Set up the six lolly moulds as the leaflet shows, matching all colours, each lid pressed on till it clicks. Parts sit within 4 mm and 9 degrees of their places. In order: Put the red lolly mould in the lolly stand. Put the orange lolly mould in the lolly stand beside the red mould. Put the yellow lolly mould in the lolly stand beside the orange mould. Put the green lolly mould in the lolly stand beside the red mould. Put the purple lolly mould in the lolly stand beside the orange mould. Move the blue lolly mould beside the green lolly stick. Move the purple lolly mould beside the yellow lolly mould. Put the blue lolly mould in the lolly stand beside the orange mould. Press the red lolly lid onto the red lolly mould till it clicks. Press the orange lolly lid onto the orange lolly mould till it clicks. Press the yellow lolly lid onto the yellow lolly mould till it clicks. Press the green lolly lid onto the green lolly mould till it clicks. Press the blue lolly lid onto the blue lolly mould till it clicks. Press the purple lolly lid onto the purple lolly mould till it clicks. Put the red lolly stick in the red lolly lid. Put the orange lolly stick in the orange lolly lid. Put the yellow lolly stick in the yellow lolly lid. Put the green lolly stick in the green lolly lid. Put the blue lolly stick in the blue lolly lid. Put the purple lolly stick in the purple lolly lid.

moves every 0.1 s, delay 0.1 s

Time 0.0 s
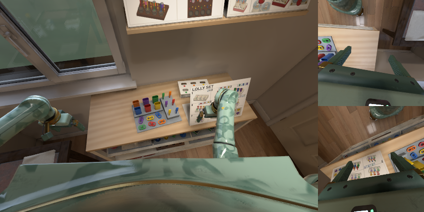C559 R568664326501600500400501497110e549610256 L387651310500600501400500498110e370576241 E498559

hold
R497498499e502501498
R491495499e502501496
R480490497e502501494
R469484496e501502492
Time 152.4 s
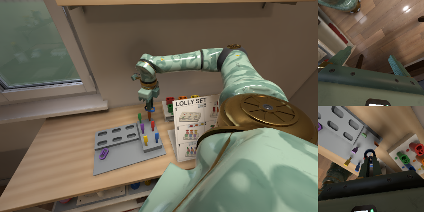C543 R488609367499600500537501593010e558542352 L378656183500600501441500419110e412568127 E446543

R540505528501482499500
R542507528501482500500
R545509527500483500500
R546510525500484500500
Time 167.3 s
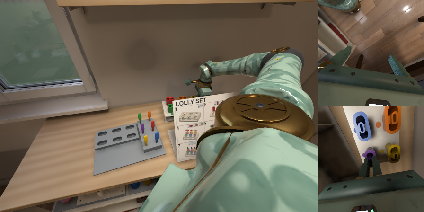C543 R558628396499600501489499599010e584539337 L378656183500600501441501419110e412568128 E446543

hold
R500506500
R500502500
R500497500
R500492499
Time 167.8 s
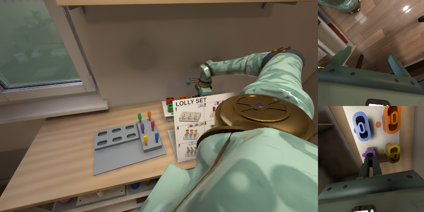C543 R558627395499600500489499599010e585539336 L378655183500600501441500419110e412568127 E446543

R500490499
R501493499
hold
hold
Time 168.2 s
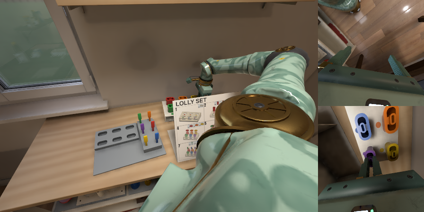C543 R558624395499600500489499599010e586538335 L378655183500600501441500419110e412568127 E446543

hold
hold
R499503500
R499506500
R500507500
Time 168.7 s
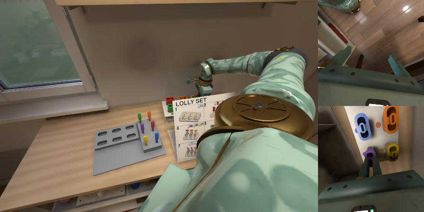C543 R558625395499600500489500599010e585538336 L378655183500600501441500419110e412568127 E446543

R500505500
R500503500
hold
hold
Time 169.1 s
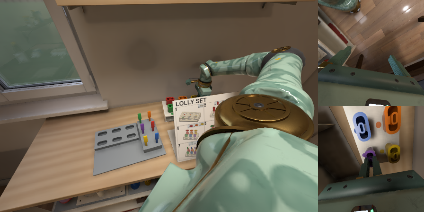C543 R558627395499600500489500599010e584539336 L378655183500600501441500419110e412568127 E446543

R500500500500500500517
hold
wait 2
R500499500
R500497500
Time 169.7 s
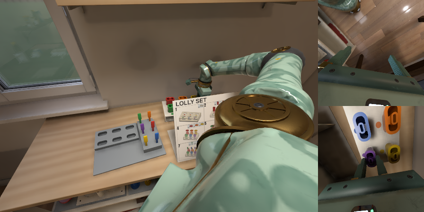C543 R558627395499600500489500599027e584539336 L378655183500600501441500419110e412568127 E446543

R501494499
R501489499
R498484500
R486479505
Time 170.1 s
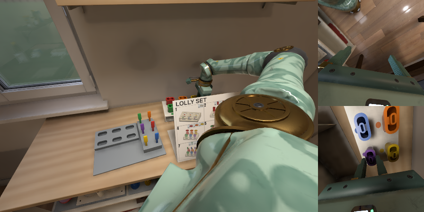C543 R558625395499600500489500599027e585538335 L378655183500600501441500419110e412568127 E446543

R472477510
R460481509500499499500
R452485506500498499500
R448489500500497500500
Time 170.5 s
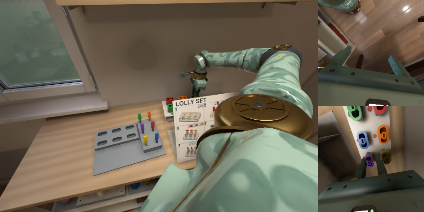C543 R547616398500600500488500599027e582538338 L378655183500600501441500419110e412568127 E446543

R449492495500496500500
R450494489500496500500
R450496483500495500500
R453498478500495500500
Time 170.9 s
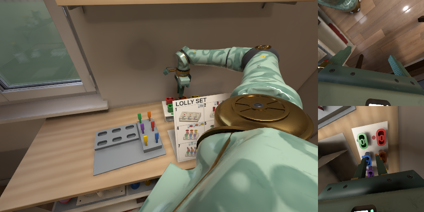C543 R525612396500600500483500599027e573541345 L378655183500600501441500419110e412568127 E446543

R455499473500495501500
R459501468500496501500
R462502464499496500500e485500508
R467504460499496500500
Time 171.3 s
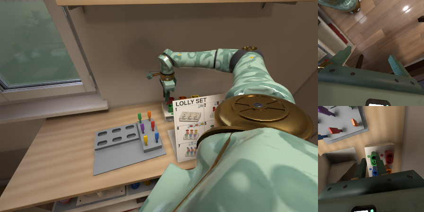C543 R505612385500600500476500597027e566543348 L378655183500600501441500419110e412568127 E446543

R472506458500497500500
R478511456500497500500
R484512459
R491513468
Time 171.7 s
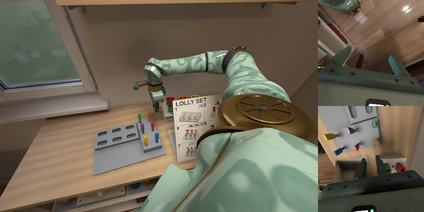C543 R492615367500600500471500596027e561544351 L378655183500600501441500419110e412568127 E446543

R495512478
R498510488
R500507495
R501504498
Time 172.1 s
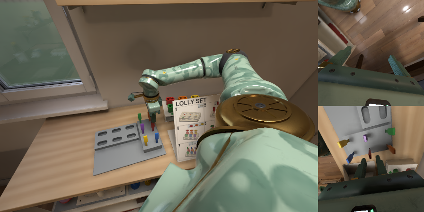C543 R489620356500600500471500596027e558546352 L378655183500600501441500419110e412568127 E446543

hold
hold
hold
R500505499499499501500
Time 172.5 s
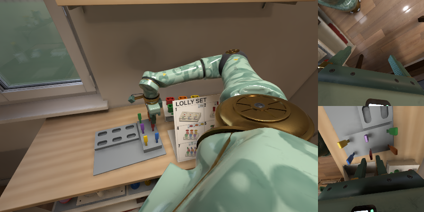C543 R489621356500600499471501596027e558546352 L378655183500600501441500419110e412568127 E446543

R500511498
R500517499
R500518500
R500514499
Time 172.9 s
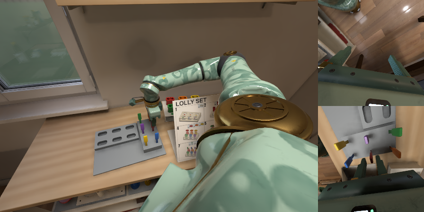C543 R489627356499600498470501595027e558547352 L378655183500600501441500419110e412568127 E446543

R500509499
R501504500
hold
hold
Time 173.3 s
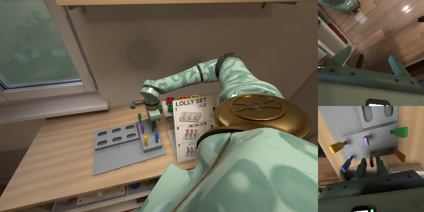C543 R489630355499600498470501595027e557549352 L378655183500600501441500419110e412568127 E446543

R500499500500500500472
hold
hold
hold
hold
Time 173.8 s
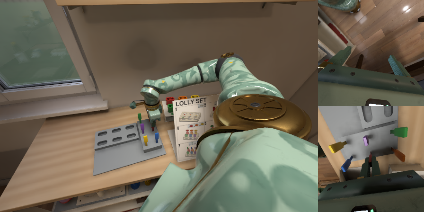C543 R489630356499600498470501595007e557548352 L378655183500600501441500419110e412568127 E446543

hold
R500494500
R500487500
R501477500
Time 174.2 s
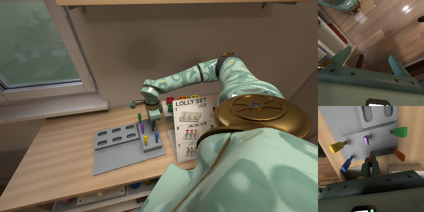C543 R489629356499600498470501595007e557548352 L378655183500600501441500419110e412568127 E446543

R501469501
R503462505
R506459511500501500500
R511461521500503500500
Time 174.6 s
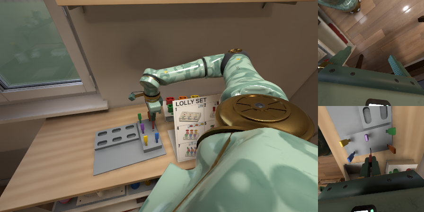C543 R490617357499600499470501595007e560545351 L378655183500600501441500419110e412568127 E446543

R516465530500504499500
R519471538500505499500
R521477541500506500500
R522482543501506500500
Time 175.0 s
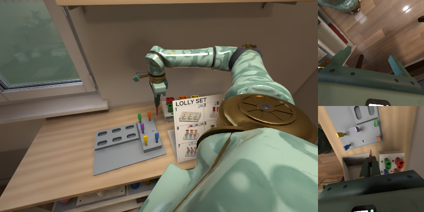C543 R496601369499600499475501597007e566541349 L378655183500600501441500419110e412568127 E446543

R523485545501506499500
R523490546501506499500
R523494546501505500500
R522501544501504500500
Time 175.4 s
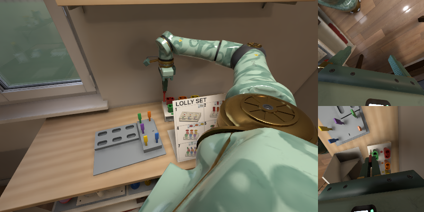C543 R506595388499600499484501599007e567540348 L378655183500600501441500419110e412568127 E446543

R520507540502503499500
R514512529
R509514517
R505513508501500500500
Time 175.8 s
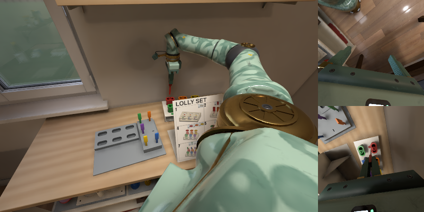C543 R514597404499600500488500599007e563541350 L378655183500600501441500419110e412568127 E446543

R502509503
R500504501500500500500
R500501500
hold
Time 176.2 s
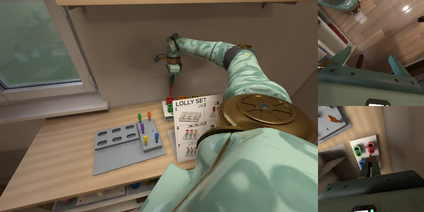C543 R516601406499600501488499599007e562542350 L378655183500600501441500419110e412568127 E446543

hold
hold
R500502500
R500505500500501500500
R500507500
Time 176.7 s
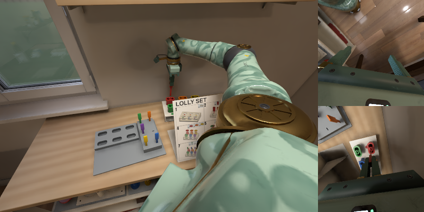C543 R516602406499600501489499599007e562542350 L378655183500600501441500419110e412568127 E446543

R500507500
R500507500
R500506500
R500505500
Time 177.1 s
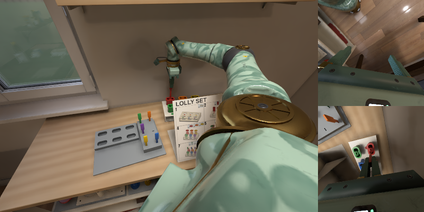C543 R516605406499600500489499599007e561542351 L378655183500600501441500419110e412568127 E446543

R500505500
hold
hold
hold
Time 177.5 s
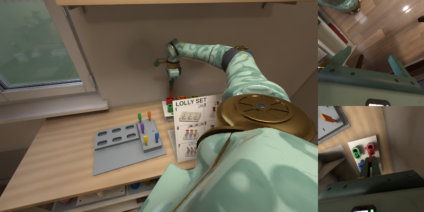C543 R516607407499600501489499599007e561543351 L378655183500600501441500419110e412568127 E446543

R500504499e500498500
R500511500e499498500
R500520500
R500525500
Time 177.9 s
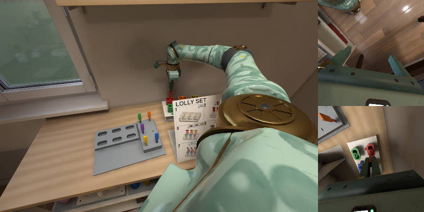C543 R515610407499600501489499599007e561543351 L378656183500600501441500419110e412568127 E446543

R500524500
R500520500500500501500
R500513500
R501507500
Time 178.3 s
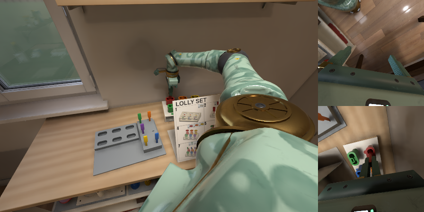C543 R515620407499600500489500599007e559545352 L378655183500600501441500419110e412568127 E446543

R500503500
hold
R500500499
hold
hold
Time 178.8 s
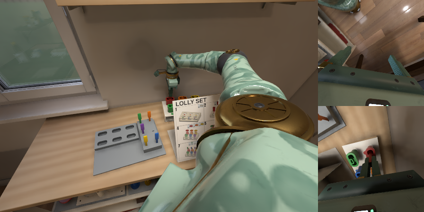C543 R515621407499600500490499599007e558546352 L378656183500600501441500419110e412568127 E446543

R500500500500500500519
hold
hold
hold
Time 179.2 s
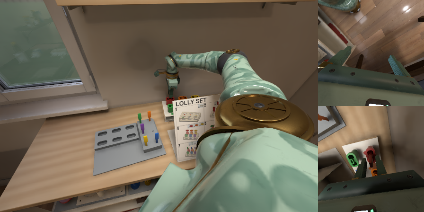C543 R515621407499600500490499599026e558546352 L378655183500600501441500419110e412568127 E446543

R501499500
R501495500
R500490500
R500480500
R499473497
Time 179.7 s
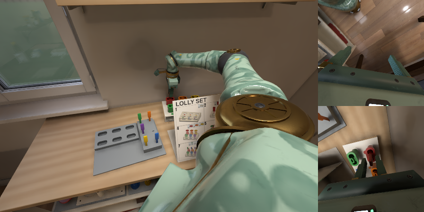C543 R515619407499600500489499599026e559545351 L378655183500600501441500419110e412568127 E446543

R488475486500499500500
R476482474500497500500
R468492466500495500500
R466502463499493499500
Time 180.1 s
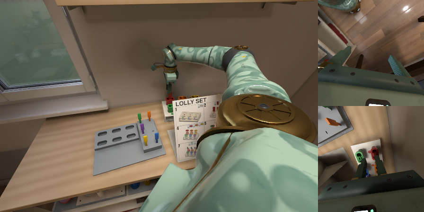C543 R510609401499600501487499599026e561543351 L378655183500600501441500419110e411568127 E446543

R465509462499492499500
R465512463499492500500
R467514465499492500500
R470515468499494500500
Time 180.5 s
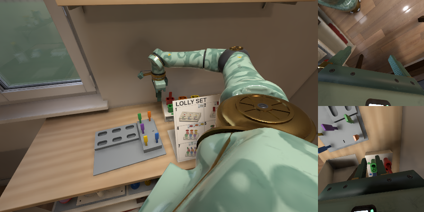C543 R495612385500600500477500597026e558544352 L378655183500600501441500419110e412568127 E446543

R478515475499497501500
R485513484
R493510492500499500500
R497507496
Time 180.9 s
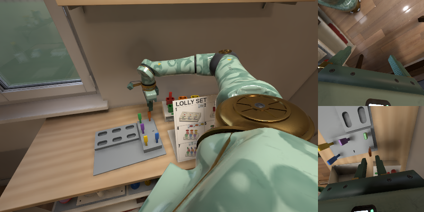C543 R485619374499600499471501596026e552547353 L378656183500600501441500419110e412568127 E446543

hold
hold
hold
hold
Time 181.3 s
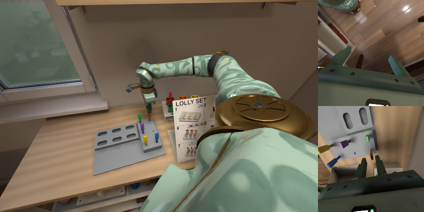C543 R484621373500600499470500595026e551548354 L378655183500600501441500419110e412568127 E446543

R501506501
R501513501500500501500
R500518500
R500519500
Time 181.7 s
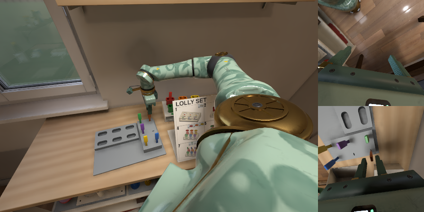C543 R484624374499600499470500595026e551549354 L378655183500600501441500419110e412568127 E446543

R500514500
R501509500e496500501
R501504500
R500501500500500500500
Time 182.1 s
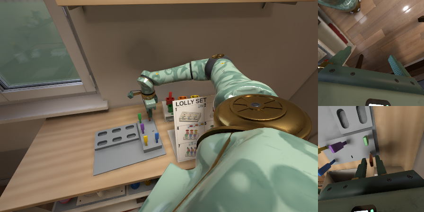C543 R484630374499600499470500595026e549550354 L378656183500600501441500419110e412568127 E446543

hold
R500499500500500500474
hold
hold
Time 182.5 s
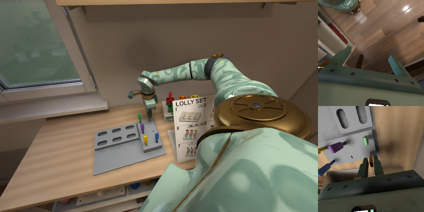C543 R484630374499600499470500595007e549550354 L378656183500600501441500419110e412568127 E446543

hold
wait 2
R500494500
R500486500
R501476500
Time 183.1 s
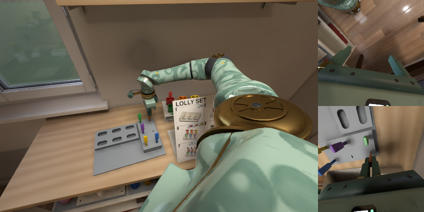C543 R484628374499600499470500595007e549550354 L378656183500600501441500419110e412568127 E446543

R502469501
R508463505
R516461510500501500500
R526465517500502500500
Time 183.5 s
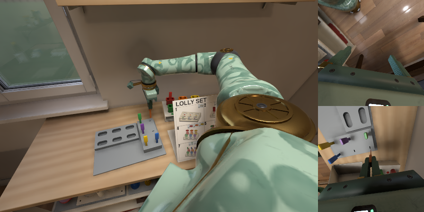C543 R486615375498600500470500595007e553546353 L378656183500600501441500419110e412568127 E446543

R534470523500504499500
R539475527499505499500
R541479528500506500500
R542482529500506500500
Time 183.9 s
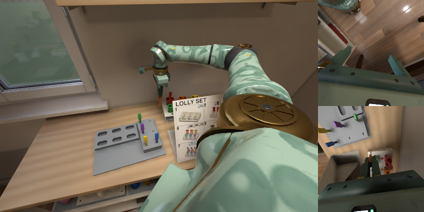C543 R501602386498600499476500597007e563541350 L378656183500600501441500419110e412568127 E446543

R542485529500506499500
R543489530501506499500
R543492530501505500500
R542497529501504500500
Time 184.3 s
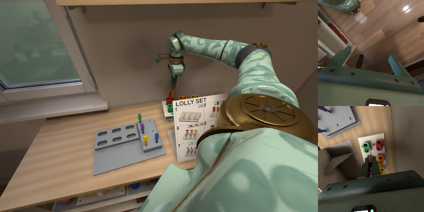C543 R520596398499600500485500599007e570540347 L378656183500600501441500419110e412568127 E446543

R539504527500503499500
R528510520500502499500
R517513512
R508512506
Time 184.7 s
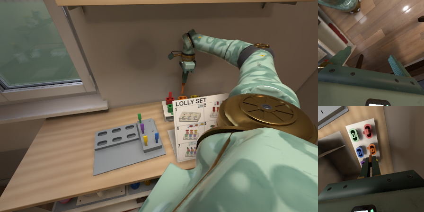C543 R534599408499600500489500599007e571540346 L378656183500600501441500419110e412568127 E446543

R504508502
R501504500
hold
hold
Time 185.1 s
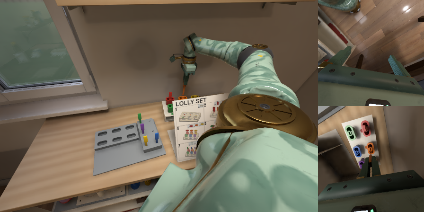C543 R536602409499600500489500599007e571540346 L378656183500600501441500419110e412568127 E446543

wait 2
R500502499
R500504499
R501505499
R501506499
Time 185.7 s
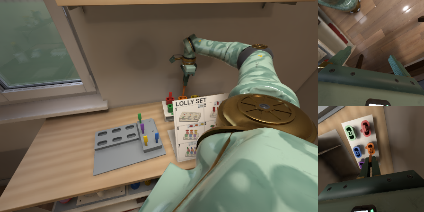C543 R536603409499600500489500599007e571540346 L378656183500600501441500419110e412568127 E446543

R500507499
R500507500
R500505500
R500503500
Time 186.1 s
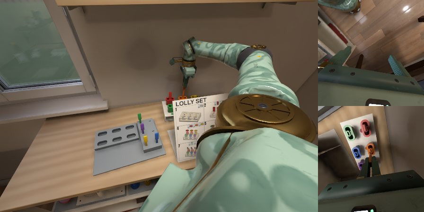C543 R536606409499600500489500599007e571541346 L378656183500600501441500419110e412568127 E446543

hold
hold
hold
R500505499
R500511499
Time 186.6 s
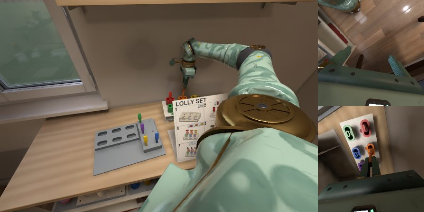C543 R536606409499600500489500599007e571541346 L378656183500600501441500419110e412568127 E446543

R500519500
R500525500
R500525500
R500520500
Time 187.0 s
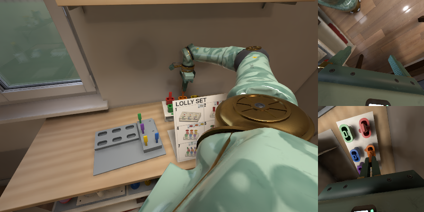C543 R536614409499600500489500599007e569542347 L378656183500600501441500419110e412568127 E446543

R500513500
R500508500
hold
hold
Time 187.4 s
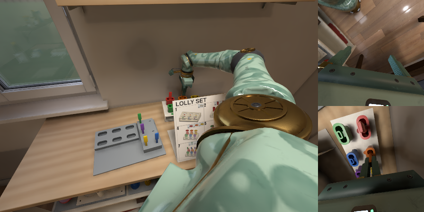C543 R536621409499600500489500599007e567544348 L378656183500600501441500419110e412568127 E446543

hold
R501500500500500500519
hold
hold
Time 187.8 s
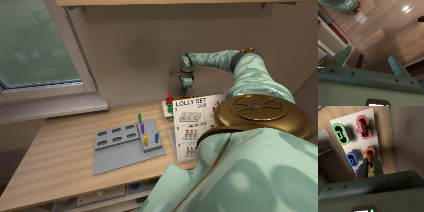C543 R536621409499600500489500599025e568544348 L378656183500600501441500419110e412568127 E446543

hold
R500499499
R500495499
R500490500
R500481500
